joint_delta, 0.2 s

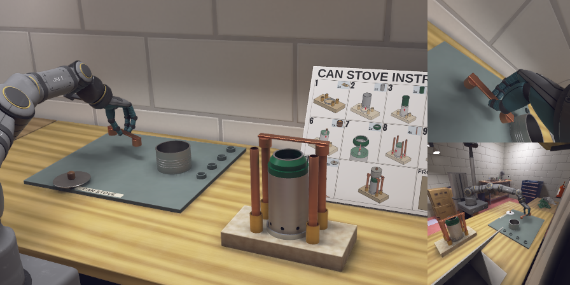R joints -35 73 -47 34 17 47 43, 709 177 83, 11 -4 -99, 94 -33 12, 10, tips 13 27 104, 17 49 105, 4 49 105. Torso joints 524. Base. Camera -420 -670 573, 83 43 -36, 44 -90 -5

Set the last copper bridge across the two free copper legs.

R466392516674500425412490t501513495i500492497m500497499
